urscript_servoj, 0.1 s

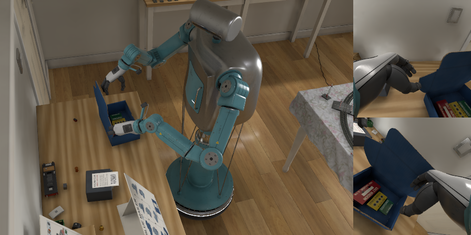R joints 38 20 -29 118 20 -101 32, 492 -149 204, 0 0 -100, 99 11 0, 64, tips 15 7 124, 21 87 126, 4 86 125. L joints 38 41 -42 114 34 -53 80, 531 111 209, 17 -69 -71, -98 -20 -4, 30, tips 15 -25 124, 21 -69 125, 4 -69 125. Torso joints 359. Base. Camera 689 1256 1453, -25 -66 -71, -95 29 7
servoj([0.6657, 0.3565, -0.5124, 2.0547, 0.3408, -1.7661, 0.5499]) # right
rq_move(84) # right
set_thumb([0.015, 0.007, 0.124]) # right
set_index([0.021, 0.087, 0.126]) # right
set_middle([0.004, 0.086, 0.125]) # right
servoj([0.6593, 0.7204, -0.7301, 1.9898, 0.5920, -0.9179, 1.3981]) # left
rq_move(176) # left
set_thumb([0.015, -0.025, 0.124]) # left
set_index([0.021, -0.069, 0.125]) # left
set_middle([0.004, -0.069, 0.125]) # left
set_torso([0.359])
set_base([0.000, 0.000, 0.0000])

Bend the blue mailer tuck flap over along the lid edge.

servoj([0.8007, 0.3165, -0.4811, 2.0678, 0.3998, -1.9230, 0.5500]) # right
rq_move(137) # right
set_thumb([0.015, 0.018, 0.124]) # right
set_index([0.021, 0.076, 0.126]) # right
set_middle([0.004, 0.074, 0.125]) # right
servoj([0.6707, 0.6954, -0.7385, 1.9780, 0.5760, -0.9325, 1.4007]) # left
rq_move(175) # left
set_thumb([0.015, -0.024, 0.124]) # left
set_middle([0.004, -0.070, 0.125]) # left
set_base([0.000, 0.000, -0.0001])
